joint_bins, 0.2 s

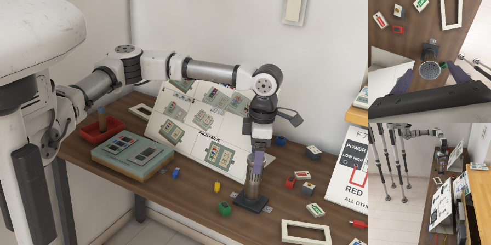R joints -13 94 88 93 86 92 164, 692 -302 849, 0 0 -100, -90 -44 0, 87. Torso joints 555. Base. Camera -171 -617 1459, 74 46 -49, 54 -84 2

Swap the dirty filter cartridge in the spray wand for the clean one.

127 133 116 130 122 139 123 222 133 128 128 128
